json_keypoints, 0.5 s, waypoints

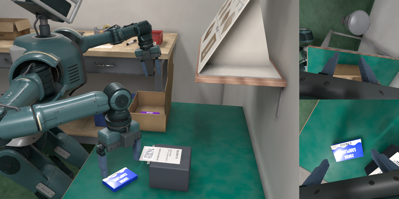R 313 -438 60, 0 1 -100, 76 65 1, 106. L 443 188 126, 21 -5 -98, 96 -20 22, 50. Base. Camera 360 -1165 568, 5 92 -39, 100 -5 -1
{"right": {"points": [313.2, -438.9, 180.2, 265.9, -478.9, 59.8, 361.0, -396.8, 60.7]}, "left": {"points": [417.4, 193.5, 242.9, 476.4, 181.3, 133.4, 409.6, 195.0, 118.2]}, "base": [0.0, 0.0, 0.000]}

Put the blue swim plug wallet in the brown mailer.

{"right": {"points": [307.6, -434.1, 143.5, 261.3, -474.7, 22.8, 356.8, -393.1, 24.1]}, "base": [-0.1, 0.0, 0.000]}
